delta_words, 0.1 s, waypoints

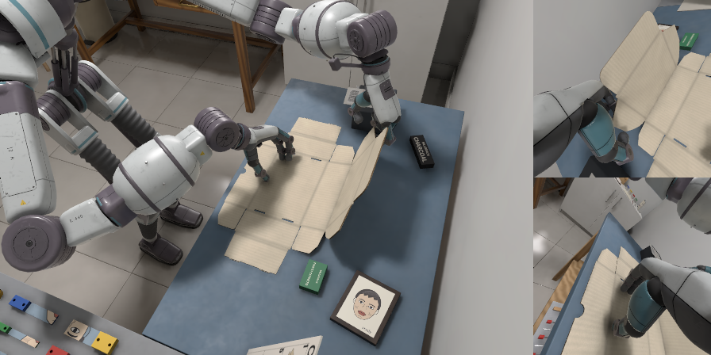R -50 858 737, 28 94 -17, 62 -4 78, 67, tips 17 15 152, 27 100 154, 6 105 154. L 196 762 756, -20 96 22, -59 -29 76, 27, tips 24 -26 133, 24 -92 135, 9 -54 93. Base. Camera 881, -6 78 63, 100 8 0

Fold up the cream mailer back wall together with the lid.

R right 1 down 24 near 4 tipleft 1 open 5t504498501i502504501m500500500 L left 3 down 10 away 6 tipnear 4 cw 13 tipleft 5 close 2t500500501i500504500m500500500 B500500499
